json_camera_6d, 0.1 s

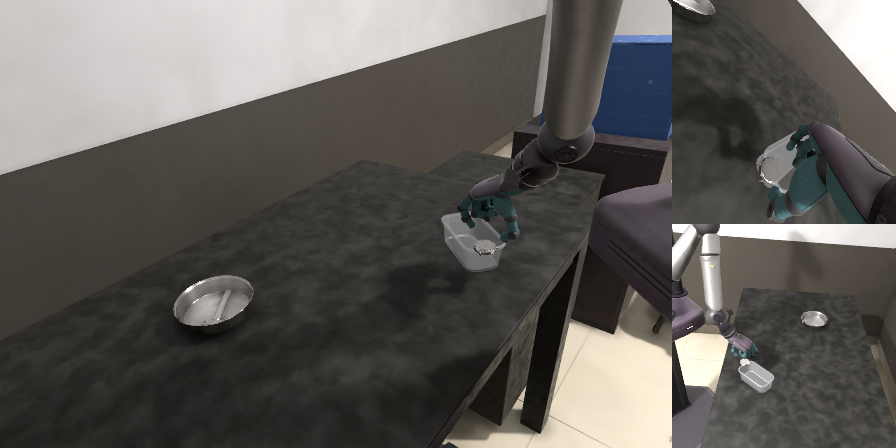R 292 17 823, 13 85 50, -64 -31 70, 37, tips 15 11 116, 15 82 114, 6 43 74, -10 40 66, -21 39 60. Camera 537, -9 -87 -48
{"arm": {"position": [0.292, 0.017, 0.823], "rotation": [-0.758, 0.415, -0.503, -0.638, -0.315, 0.703], "gripper": 0.037, "thumb": [0.015, 0.011, 0.116], "index": [0.015, 0.082, 0.114], "middle": [0.006, 0.043, 0.074], "ring": [-0.010, 0.040, 0.066], "little": [-0.021, 0.039, 0.060]}}

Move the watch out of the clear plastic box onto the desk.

{"arm": {"position": [0.292, 0.023, 0.827], "rotation": [-0.760, 0.406, -0.508, -0.639, -0.319, 0.700], "gripper": 0.035, "thumb": [0.015, 0.012, 0.113], "index": [0.015, 0.080, 0.111], "middle": [0.006, 0.043, 0.074], "ring": [-0.010, 0.040, 0.067], "little": [-0.021, 0.039, 0.061]}}
